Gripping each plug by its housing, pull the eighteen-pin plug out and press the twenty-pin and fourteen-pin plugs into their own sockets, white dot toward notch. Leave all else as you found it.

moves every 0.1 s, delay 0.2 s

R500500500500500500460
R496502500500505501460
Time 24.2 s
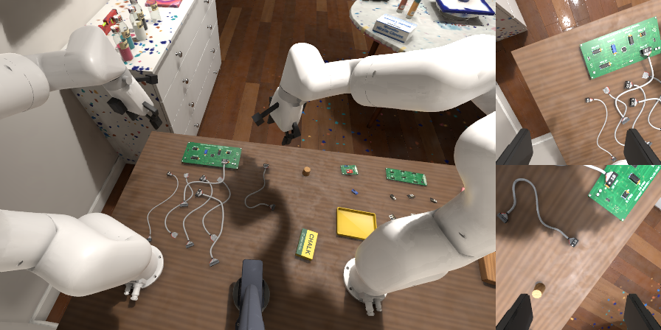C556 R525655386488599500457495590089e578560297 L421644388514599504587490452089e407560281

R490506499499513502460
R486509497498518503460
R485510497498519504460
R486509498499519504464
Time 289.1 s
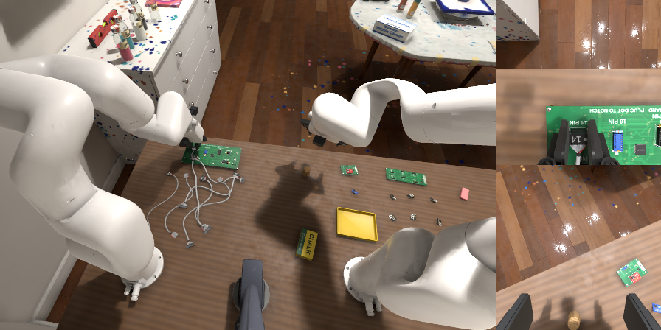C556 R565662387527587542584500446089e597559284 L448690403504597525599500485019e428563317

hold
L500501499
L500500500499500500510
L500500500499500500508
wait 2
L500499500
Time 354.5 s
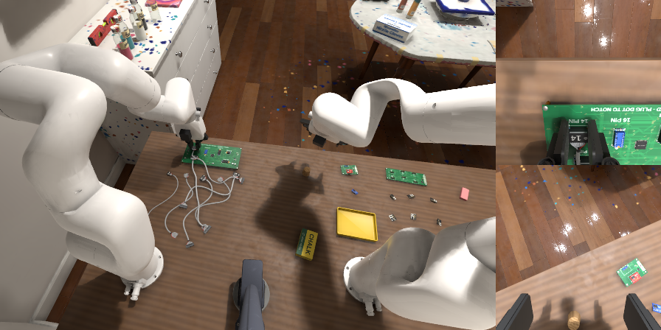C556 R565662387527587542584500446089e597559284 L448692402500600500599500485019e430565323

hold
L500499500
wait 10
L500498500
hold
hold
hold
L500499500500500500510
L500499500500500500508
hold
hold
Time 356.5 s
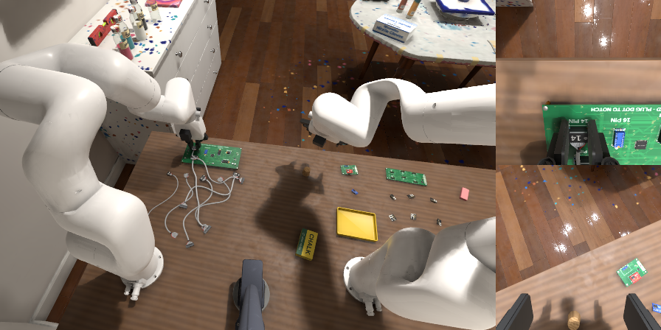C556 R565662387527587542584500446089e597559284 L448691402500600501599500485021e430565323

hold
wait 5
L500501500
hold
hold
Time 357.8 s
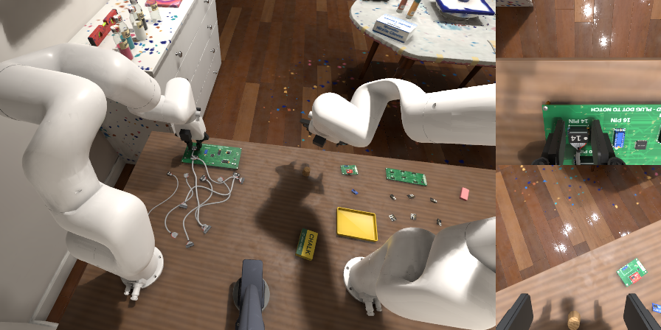C556 R565662387527587542584500446089e597559284 L448692402500600500599500485027e430565323

L496458484499500500540
L495453483500500500540
L495456481499500500540
L497472487499500500540
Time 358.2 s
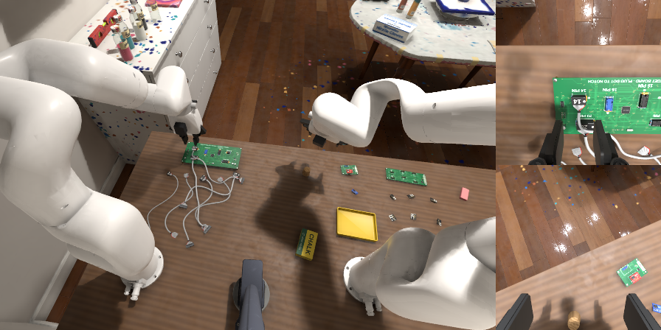C556 R565662387527587542584500446089e597559284 L447676398500600501599500485035e425560310

L499490495499500500537
hold
hold
hold
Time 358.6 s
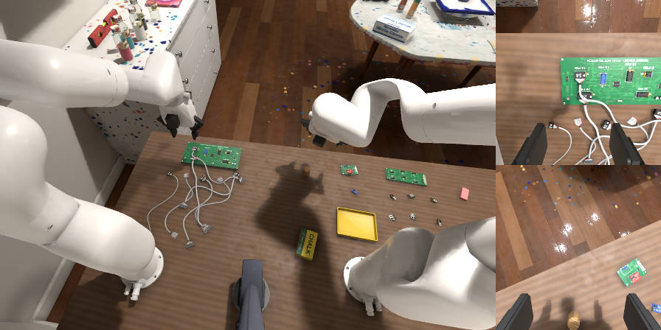C556 R565662387527587542584500446089e597559284 L446664392500600500599500485069e422558299

hold
hold
L500500500
hold
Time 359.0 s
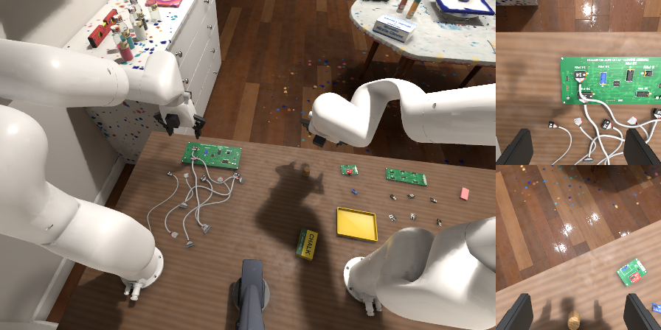C556 R565662387527587542584500446089e597559284 L446664393500600500599500485088e422558299

hold
hold
hold
hold
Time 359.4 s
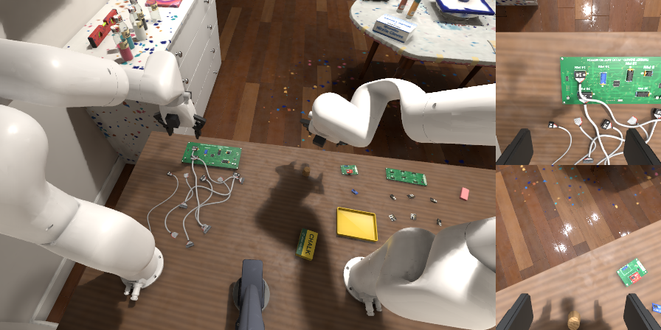C556 R565662387527587542584500446089e597559284 L446664393500600500599500485088e422558299

hold
hold
hold
hold
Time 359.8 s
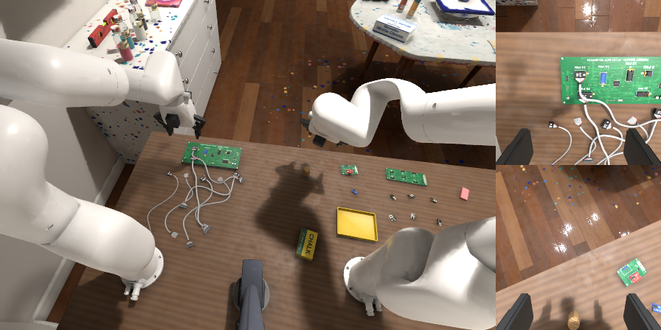C556 R565662387527587542584500446089e597559284 L446664393500600500599500485088e422558299

done
